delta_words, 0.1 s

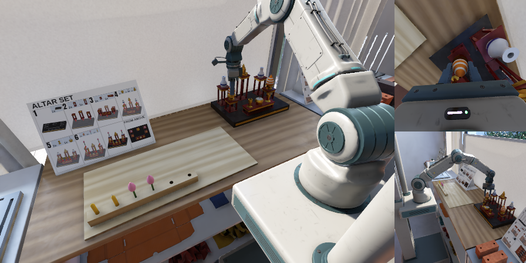R 152 440 924, 0 100 0, 9 0 100, 37. Base. Camera 587, -4 60 80, 100 6 0

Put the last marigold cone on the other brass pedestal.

R down 6 tipaway 0 close 1 B500500500
